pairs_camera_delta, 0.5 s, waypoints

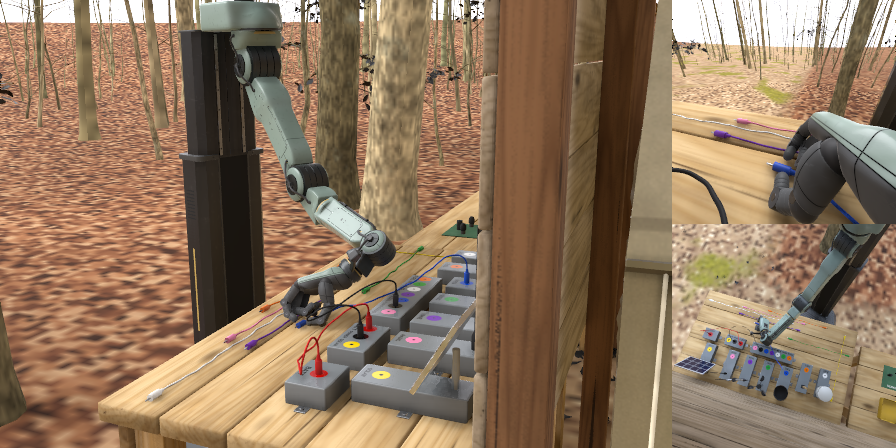R -83 240 1721, -30 91 -28, -89 -16 42, 11, tips 22 35 129, 23 78 131, 8 52 90, -13 48 80. Base. Camera 625, -2 -97 -23

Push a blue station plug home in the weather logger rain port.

position x=+0 y=+2 z=+0 rotation rx=+0.1 ry=-0.1 rz=-0.1 grip=-11 thumb thumb_x=+0 thumb_y=+6 thumb_z=+0 index index_x=+1 index_y=-11 index_z=+0 middle middle_x=+0 middle_y=+0 middle_z=+0 ring ring_x=+0 ring_y=+0 ring_z=+0 | base forward=+0 left=+0 turn_left=+0.0
